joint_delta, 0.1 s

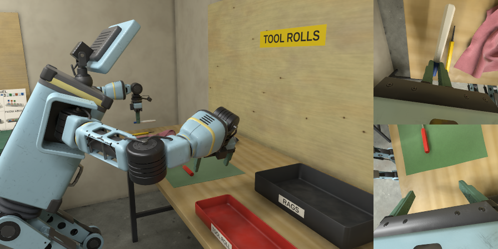R joints 102 66 -63 95 108 -86 -62, 516 -340 103, 1 47 -88, 100 -1 1, 110. L joints 114 78 -80 82 88 -93 -3, 477 584 79, -1 0 -100, -12 -99 0, 13. Torso joints 347. Base. Camera 50 -1236 501, 37 90 -24, 92 -39 -2

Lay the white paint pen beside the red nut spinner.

L502493512552502484513496 B500500500
